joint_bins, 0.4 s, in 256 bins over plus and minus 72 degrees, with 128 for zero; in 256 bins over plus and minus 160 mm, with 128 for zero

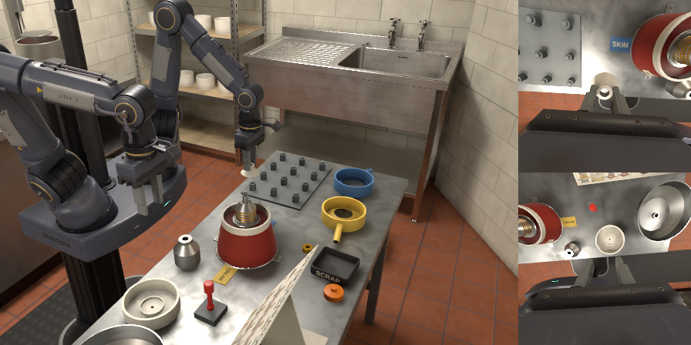R joints 2 6 14 100 -21 79 16, 402 -229 316, 0 0 -100, 1 -100 0, 40. L joints -48 21 -58 117 0 48 -7, 388 239 180, 0 -4 -100, 1 -100 4, 28. Torso joints 494. Base. Camera 977 -809 839, -41 77 -50, 88 47 -1

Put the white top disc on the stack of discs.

128 128 128 128 128 128 128 93 116 139 136 107 140 146 144 54 128 128 128 128
